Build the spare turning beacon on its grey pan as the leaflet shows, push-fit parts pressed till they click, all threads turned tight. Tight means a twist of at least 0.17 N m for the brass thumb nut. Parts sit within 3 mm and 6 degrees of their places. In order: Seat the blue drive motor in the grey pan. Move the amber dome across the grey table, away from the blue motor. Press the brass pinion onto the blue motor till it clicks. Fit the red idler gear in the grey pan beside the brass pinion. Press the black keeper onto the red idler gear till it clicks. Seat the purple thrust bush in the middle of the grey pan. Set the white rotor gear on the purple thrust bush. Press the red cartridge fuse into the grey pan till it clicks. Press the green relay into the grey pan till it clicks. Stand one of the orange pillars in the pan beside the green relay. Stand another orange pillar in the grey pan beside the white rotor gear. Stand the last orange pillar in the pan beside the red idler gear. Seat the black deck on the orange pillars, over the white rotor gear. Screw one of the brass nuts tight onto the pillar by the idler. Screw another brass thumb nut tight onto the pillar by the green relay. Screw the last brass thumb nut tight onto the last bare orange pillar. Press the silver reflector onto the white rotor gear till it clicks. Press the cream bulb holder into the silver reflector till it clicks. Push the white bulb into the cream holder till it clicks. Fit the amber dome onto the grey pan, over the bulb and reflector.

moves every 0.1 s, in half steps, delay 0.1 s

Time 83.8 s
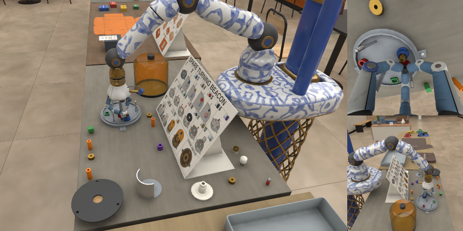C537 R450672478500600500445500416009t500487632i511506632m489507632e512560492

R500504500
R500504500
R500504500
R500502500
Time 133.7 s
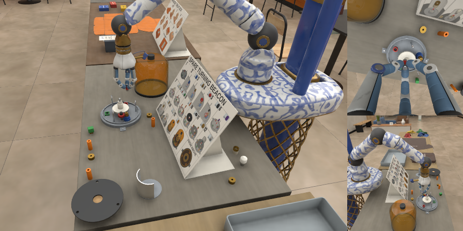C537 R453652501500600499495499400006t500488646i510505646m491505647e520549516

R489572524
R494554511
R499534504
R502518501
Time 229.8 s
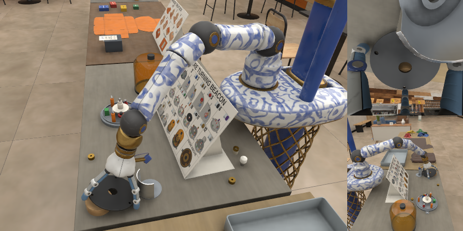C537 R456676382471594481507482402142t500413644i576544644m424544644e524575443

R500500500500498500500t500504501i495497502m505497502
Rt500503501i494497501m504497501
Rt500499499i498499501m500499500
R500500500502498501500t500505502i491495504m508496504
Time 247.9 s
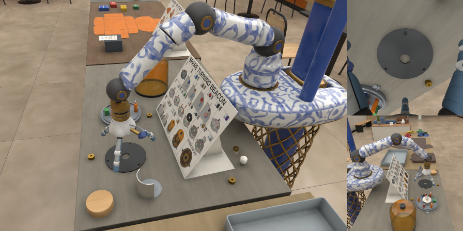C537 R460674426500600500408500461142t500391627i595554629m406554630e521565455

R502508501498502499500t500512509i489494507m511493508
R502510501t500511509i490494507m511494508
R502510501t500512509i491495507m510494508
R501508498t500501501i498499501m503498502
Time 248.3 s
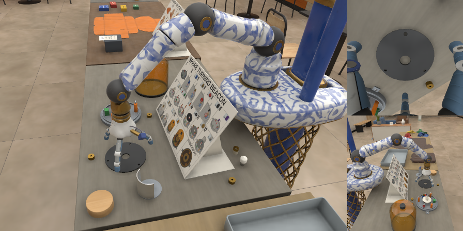C537 R460675426500600500408500461142t500404638i584548637m417548638e520566455

R501508498500502500500t500506503i491495505m510494506
R500508500t500503502i496498503m503498502
R500510500t500504502i496498503m504498503
R500510500t500509503i489494505m511494504
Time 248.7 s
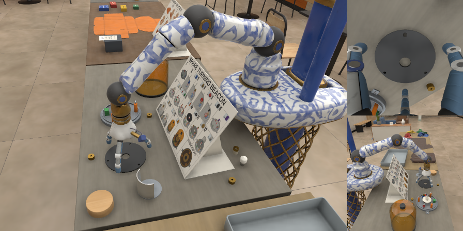C537 R460677426500600500407500462142t500410642i578545642m424544643e520567454

R502510501t500499499i501501499m498501499
R502510501t500505503i494496504m505497503
R500508500t500496499i505503498m493504497
R500506500
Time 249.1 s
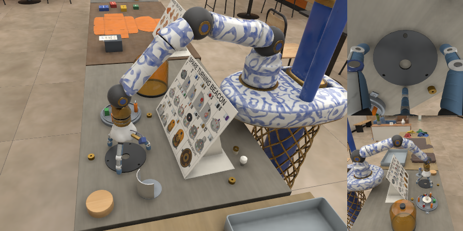C537 R460680426500600500407500462142t500414644i573542644m428542645e519568454

R500504500
R500502500m498501499
R500502500
R500504500
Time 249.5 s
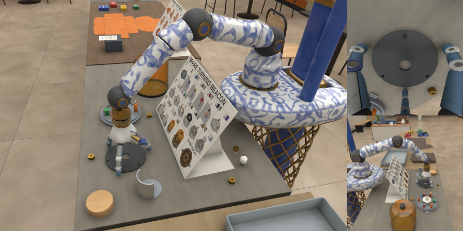C537 R460681426500600500407500462142t500410642i577545642m423545642e519569454

hold
R500502500
R502502501
R502504501
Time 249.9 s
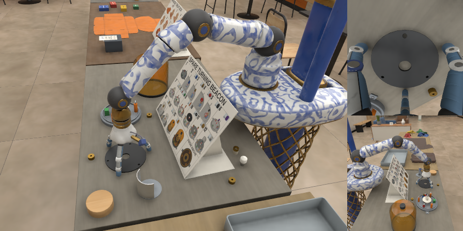C537 R460681426500600500407500462142t500410642i577545642m423545642e519570454

R500504500
R500504500
hold
R500504500
R499506502
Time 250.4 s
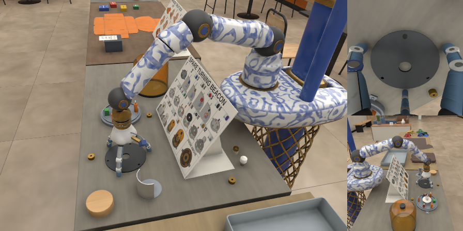C537 R460682426500600500407500462142t500410642i577545642m422545642e519570454

R500500500
hold
R500500500
Rm501500501
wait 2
Rt500504502i499499501m504498502
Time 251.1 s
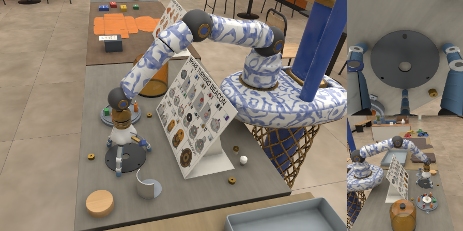C537 R460682426500600500407500462142t500410642i577545642m422545642e519570454

R499502502t500505503i497498503m506496504
hold
R500504500t500504502i495497503m506497503
Rt500504502i493496503m507496503
Ri493496503m507496503
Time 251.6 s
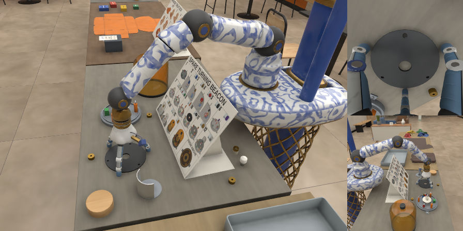C537 R460682426500600500407500462142t500414644i575543644m425544644e519570454

R502504501t500504502i495497502
Rt500504502m505497502
Rt500505502
Rt500505502m503498502
R500504500t500506501i495497501m499500500
Ri493496501m499501499
R500504500i493496501
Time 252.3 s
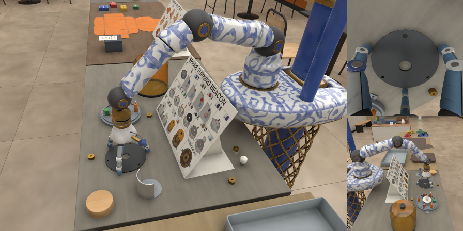C537 R460681426500600500407500462142t500417646i571541645m426543645e519570454

Rt500504502i495497502m503498502
Rt500509504i490494505m511494505
Rt500514505i483490506m517490507
Rt500516504i480489505m519489506
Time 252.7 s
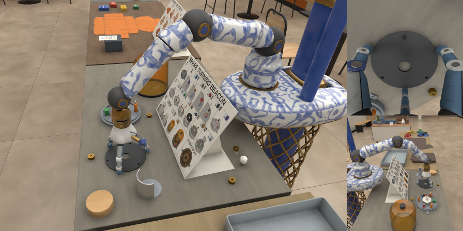C537 R460681426500600500407500462142t500419647i568539647m427542645e519570454

Rt500513503i483490504m516491505
R500504500t500508502i491495502m508495503
Rt500506502i493496502m507496503
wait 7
Ri492496503m508494504
hold
hold
R502502501
hold
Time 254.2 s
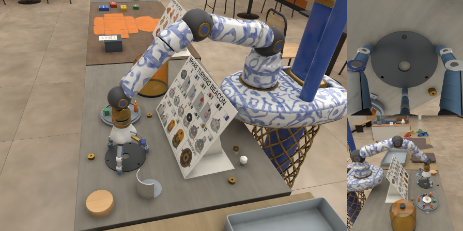C537 R460681426500600500407500462142t500419646i568539647m427542645e519570454

R500500500
R500498500
R500496500
R500494500t499507502m508495503
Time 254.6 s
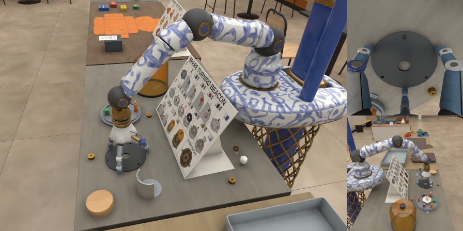C537 R460681426500600500407500462142t500420647i567539647m427541646e519569454

R499492502t499506502i494496502
R499492502t499505501
R500492500t500506501i492495502m507497503
R500492500t500506501i492495501m506497503
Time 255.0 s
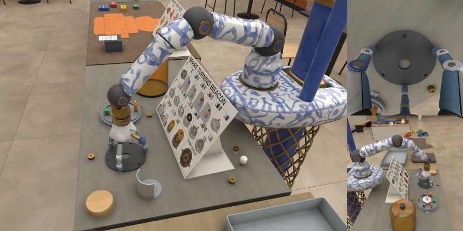C537 R460679426500600500407500462132t500426648i562536649m433537648e519568454

R500492500t500505501i492495501m507497503
R500494500t500495498i507504497m494504497
Rt500499497i505503497m496503496
Rt500501498i503502498
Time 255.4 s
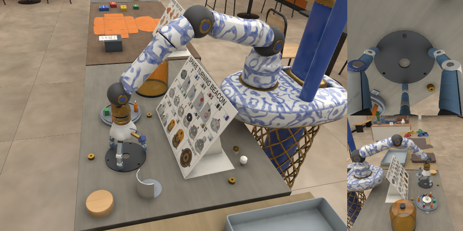C537 R460677426500600500407500462126t500428648i558534649m436537649e520567454

Rt500506499i499499499m501500498
Rt500506500i497498500m503498500
Rm504497500
Rt500502500i497498500m504497500
Ri497498500m504498500
Ri497498500m504498500
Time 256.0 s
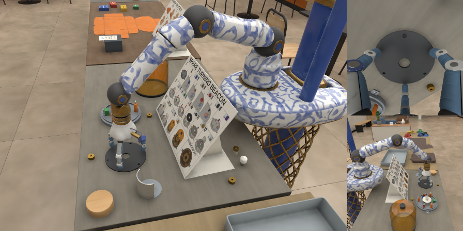C537 R460677426500600500407500462117t500435647i556532647m440535647e520567454

Rt500501500i497498500m504498500
Rt500502500i497498500m504498500
Rt500503500i497498500m504498500
Rt500503500i497498500m504498500
Rt500503500i496498500m504498500
Rt500503500m504497500
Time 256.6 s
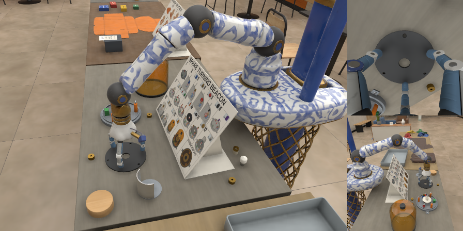C537 R460677426500600500407500462106t500438647i551529647m446531647e520567454

Rt500503500i496498500m504497500
Rt500503500i496498500m504497500
Rt500503500i496498500m504498500
Rt500503500i496498500m504498500
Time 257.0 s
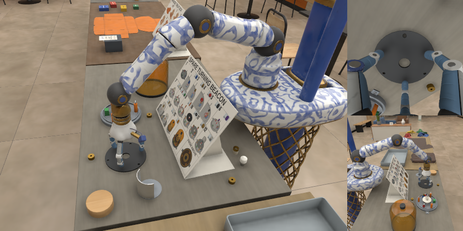C537 R460677426500600500407500462097t500442647i547527647m450528647e520567454

Rt500504500i496498500m504498500
Rt500504500i496498500m504498500
Rt500504500i496498500m504498500
Rt500504500i496498500m504498500
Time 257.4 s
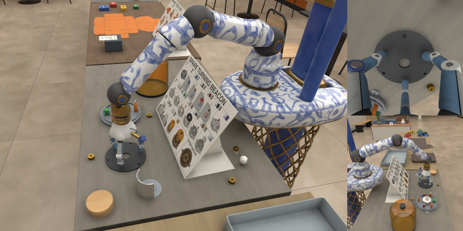C537 R460677426500600500407500462087t500446647i543525647m455526647e520567454

Rt500505500i496498500m504498500
Rt500505500i496497500m504497500
Rt500505500i496497500m504497500
Rt500505500i495497500m504498500
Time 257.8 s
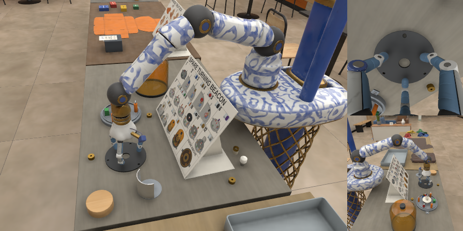C537 R460677426500600500407500462077t500452647i538522647m459523647e520567454

Rt500505500i495497500m504498500
Rt500505500i495497500m504498500
Rt500505500i495497500m504498500
Rt500505500i495497500m504498500
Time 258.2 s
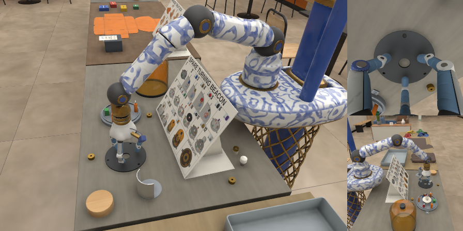C537 R460677426500600500407500462065t500458647i533519647m464521647e520567454

Rt500505500i495497500m504498500
Rt500505500i495497500m504497500
Rt500505500i495497500m504497500
Rt500505500i495497500m504497500
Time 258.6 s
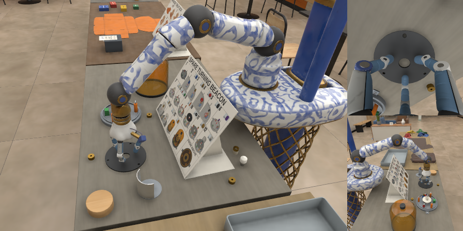C537 R460677426500600500407500462053t500464647i527515647m468518647e520567454

Rt500505500i495497500m505498500
Rt500505500i495497500m505498500
Rt500505500i495497500m505498500
Rt500505500i495497500m504497500
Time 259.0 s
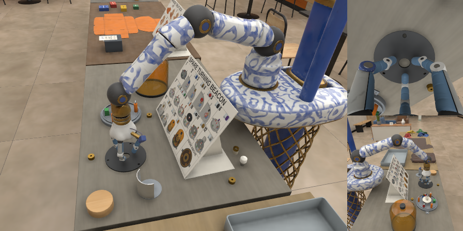C537 R460677426500600500407500462038t500471647i520511647m474515647e520567454

Rt500505500i494497499m504497500
Rt500505500i494497499m504497500
Rt500505500i495497500m505498500
Rt500505500i496498500m505498500
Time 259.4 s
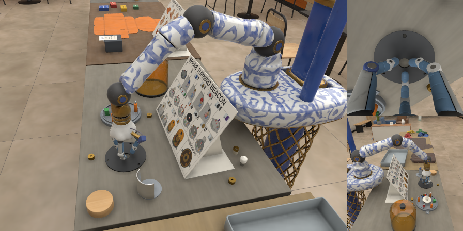C537 R460677426500600500407500462027t500477647i515508647m479512647e520567454

Rt500505500i496498500m505497500
Rt500505500i495497500m505497500
Rt500505500m505497500
Rt500505500i495497500m505497500
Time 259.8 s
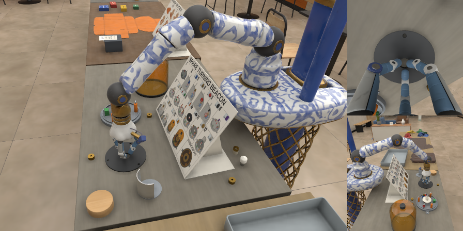C537 R460677426500600500407500462014t500483647i510506647m484509647e520567454

Rt500505500i495497500m505497500
Rt500505500m505497500
Rt500505500m505497500
R500492500t500505500m505497499
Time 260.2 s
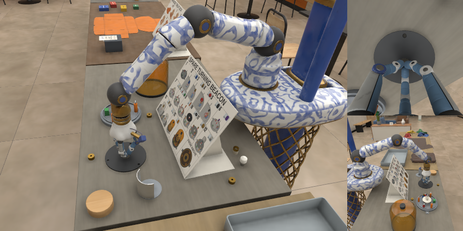C537 R460677426500600500407500462002t500489647i505503647m490506647e520567454

R500484500i498499499
R500480500t500505497i494496496m506496496
R500480500t500505497m506496497
R502488501
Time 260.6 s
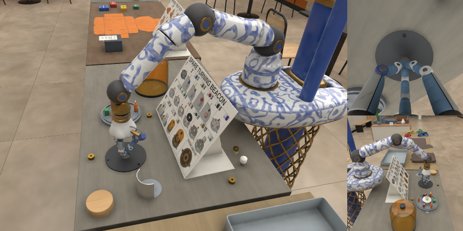C537 R460675426500600500407500462000t500492647i505504648m492504647e520565455

Rm506497497
R500498500
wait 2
Rt500497501i501500500m499501500
Rt500477506i522513506m481512506
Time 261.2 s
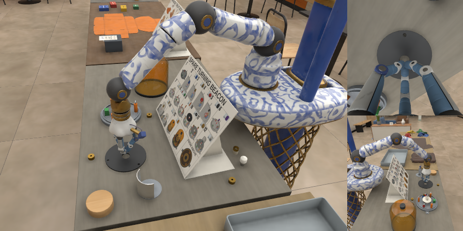C537 R460673426500600500407500462000t500492647i505503648m493504647e521564455

Rt500446505i546527505m459524505
Rt500444501i551530501m446531500
Rt500458496i545526494
Rt500475494i528516493m472516493
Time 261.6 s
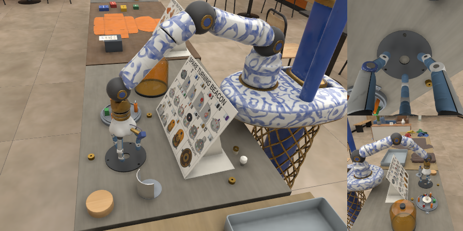C537 R460673426500600500407500462087t500444653i543525654m457525653e521564455

Rt500486495
Rt500491497
hold
hold
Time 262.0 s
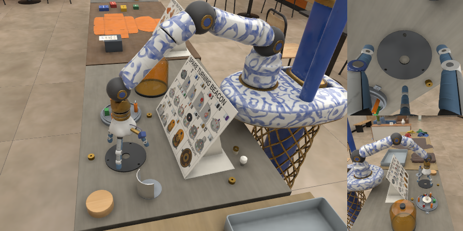C537 R460673426500600500407500462142t500418647i570541647m430540647e521564455

R499500502500508500500t500504500i499499499m501499500
R501498503502516501500t500510500i494496499m506497500
R500498504503520499500t500513500i490494499m510494500
R500498504503522499500t500511500i491495500m510495500
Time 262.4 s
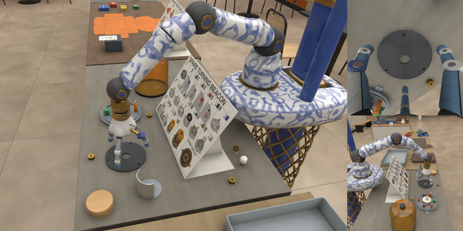C537 R460673426500600500405500468141t500421647i568539647m432539647e521564454

R501498503502524501500t500508500i490494500m509495500
R501496503502526501500t500506500i490494500m509495500
R500496504502528501500t500505500i490494500m509495500
R500498504503528499500t500505500i490494500m509495500
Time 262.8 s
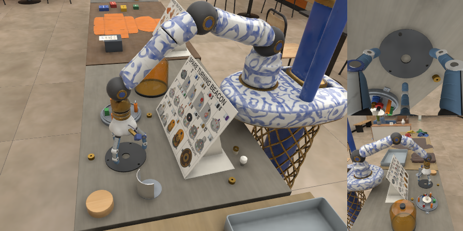C537 R461673427500600502401500485113t500434647i555532647m444532647e522564453

R500498504504530500500t500506500i490494500m510494500
R500498504504532501500t500508500i490494500m510494500
R500498506504534501500t500508500i490494497m510494499
R500498506504534501500t500509499i490494492m510494494
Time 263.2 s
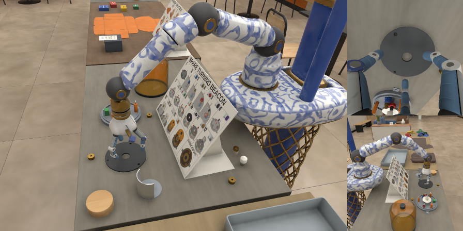C537 R461672428501600504401500511086t500443647i541524647m457525647e523564450

R500498506504536501500t500508500i490494489m510494490
R500498504504536501500t500508500i496498494m505497494
R500498504504536501500t500511494i497499495m504498494
R502500505504538501500t500512490
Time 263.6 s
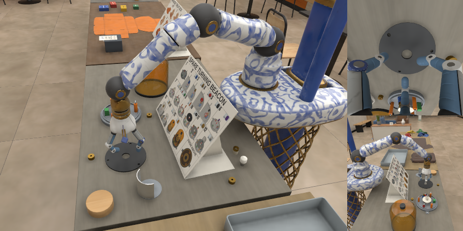C537 R461672429501600506406499534063t500453647i531518637m468518639e524565449

R502500507503538503500t500509493i497498498m502499498
R500500506503538503500t500503502i495497498m506497497
R500500506504538501500t500500499i501500500m500500499
R500502506506538502500t500502497i501500500m500500499
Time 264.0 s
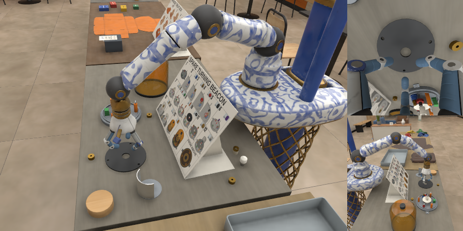C537 R461672430501600508420496559051t500464640i528516634m472516635e525565447

R500502506505538504500t500504497i497498499m503498499
R502502505503538503500t500499499i501501501m499501501
R502502507503536503500t500499498m498501501
R500504506505536504500
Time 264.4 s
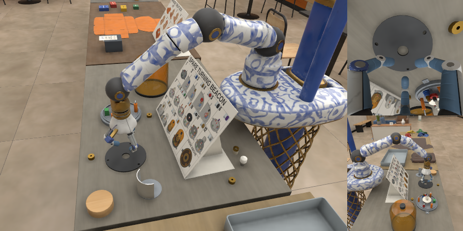C537 R461672432502599510440493580047t500467637i527515634m473515634e526567444

R500504504505536504500t500501498
R502504505505534504500
R502502507503532503500
R500504506503532503500
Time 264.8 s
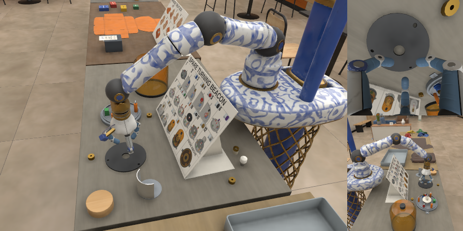C537 R461673433502599513464489593051t500466635i529517635m471517635e527568442

R500504504504532506500
R501504503504530506500
R500502504503528503500
R500504504503526503500
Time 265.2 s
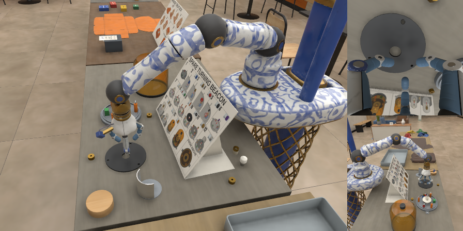C537 R461674434502599515487485598051t500466635i529517635m471517635e528570440

R500504504503524503500
R500502504503522503500
R499502504501520503500
R499502502501516503500
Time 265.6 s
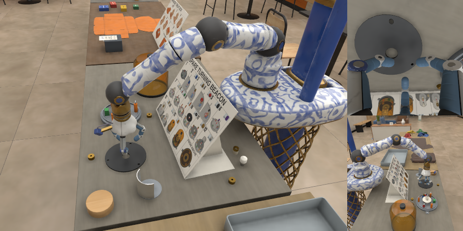C537 R461675435503599517506483598051t500466635i529517635m471517635e528571439

R501502503501510503500
hold
hold
hold
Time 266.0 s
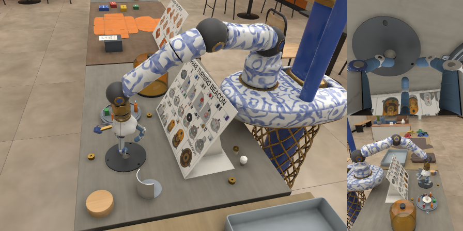C537 R461675435502599517514483598051t500466635i529517635m471517635e528572438

hold
Ri501501502m499501502
Ri506503502m494503502
Ri506503502m494503502
Ri506503502m495503502
Rm496502502
Ri503502502m497502502
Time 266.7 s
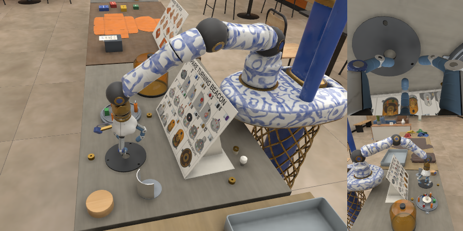C537 R461675435502599517514483598060t500467635i535520638m465520638e528572438

Ri503502502m497502502
Rm497502501
Ri503501501m497502501
Ri503501501m497501501
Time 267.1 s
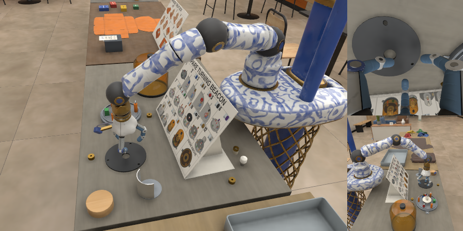C537 R461675435502599517514483598066t500467635i539523640m461523640e528572438

Ri502501501m498501501
Ri502501501m498501501
Ri499500502m500500502
Ri501501501m499501501
Ri502501501m499501501
Ri503502501m498502501
Rm498501501
Ri502501501m498501501
Ri502501501m498501501
Ri502501501m498501501
Ri502501501m498501501
Ri502501501m498501501
Ri502501501m498501501
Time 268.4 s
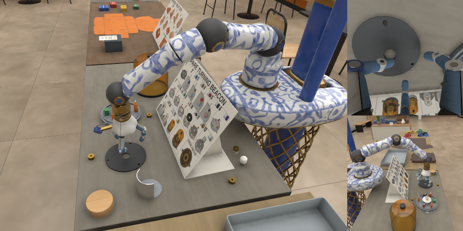C537 R461675435502599517514483598078t500466635i547527645m453527645e528572438

Ri502502501m497501501
Ri503502501m497501501
Rm497502501
Ri503501501m497502501
Ri503501501
Ri503501500m498501500
hold
Ri501501500m499501500
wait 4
R500500500
R500504500
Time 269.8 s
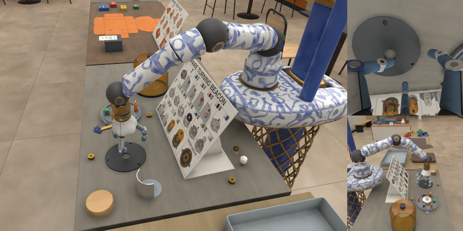C537 R461675435502599517514483598089t500466635i554531647m447531646e528572438

R500508500502500501500
R498510499
R498508499
R499508502501500498500
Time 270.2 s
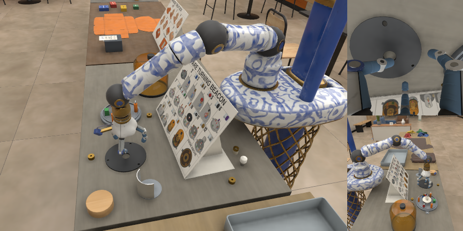C537 R461677435502598518514482597089t500466635i554531647m447531646e528573438

R499508502
R500510500
R500510500502500501500
R500508500
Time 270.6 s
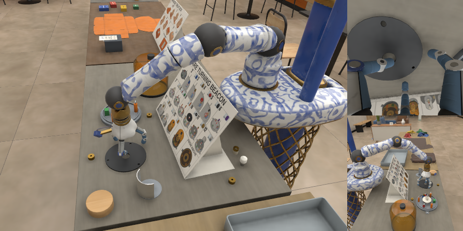C537 R461679435503598518514481597089t500466635i554531647m447531646e527575438

R500506500
R500504500
R500504500
hold
